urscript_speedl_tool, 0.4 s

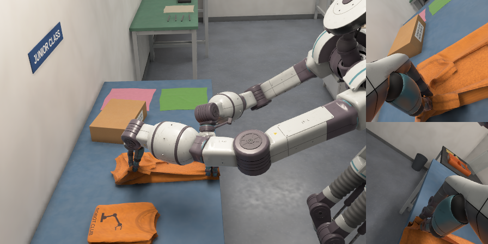R 83 1047 1355, 0 99 -13, -6 -13 -99, 0, tips 21 46 154, 32 63 155, 5 59 154. L -240 1005 1361, -13 99 -4, 22 -1 -98, 0, tips 19 -45 154, 27 -64 155, 6 -61 155. Base. Camera 1892, -2 51 86, 100 4 0

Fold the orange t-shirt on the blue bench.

speedl(in_tool([-0.001, -0.027, -0.003, -0.13, 0.00, 0.00]), a=5) # right
rq_move(255) # right
set_thumb([0.000, 0.000, 0.000]) # right
set_index([0.000, 0.000, 0.000]) # right
set_middle([0.000, 0.000, 0.000]) # right
speedl(in_tool([0.014, -0.076, -0.002, -0.19, -0.09, -0.05]), a=5) # left
rq_move(255) # left
set_thumb([0.000, 0.000, 0.000]) # left
set_index([0.000, 0.000, 0.000]) # left
set_middle([0.000, 0.000, 0.000]) # left
set_base([0.000, 0.000, 0.000])
